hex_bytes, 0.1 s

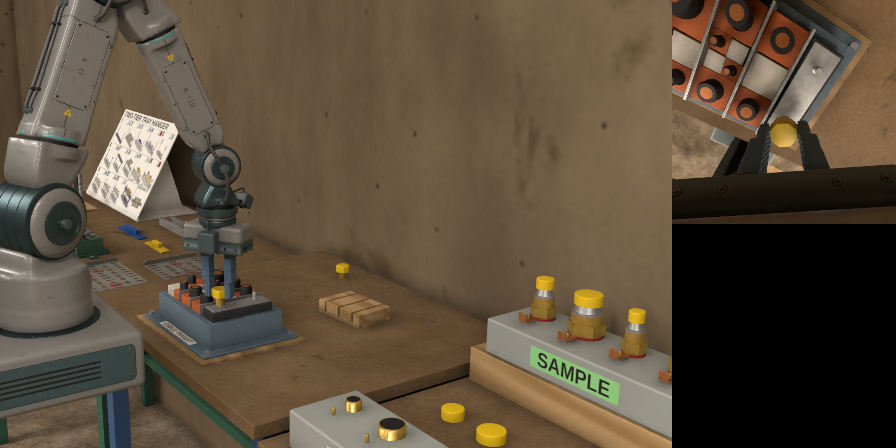R -200 522 1512, 0 100 -1, 93 0 -37, 28. Base. Camera 629, 0 26 97, 100 -1 0

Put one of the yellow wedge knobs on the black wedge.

8007FC8018167FB802A2C800800800
